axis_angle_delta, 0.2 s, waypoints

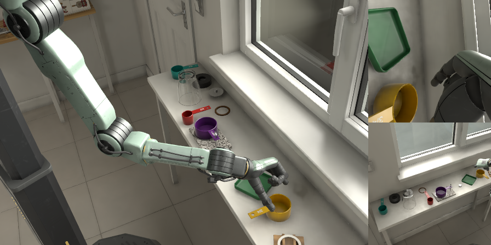R 445 -515 95, 17 -58 -79, 96 29 0, 65, tips 19 -1 149, 19 114 150, 8 53 89, -13 48 79. Base. Camera -228 -990 1064, 46 62 -63, 74 -66 -11

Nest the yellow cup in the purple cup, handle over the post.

position: 0.0 -0.1 -0.1; rotation: -0.73 0.46 -0.50 0.1; gripper: 6.5; thumb: 0.0 0.0 0.0; index: 0.0 0.0 0.0; middle: 0.0 0.0 -0.1; ring: 0.0 0.0 0.0
base: 0.0 0.0 0.0
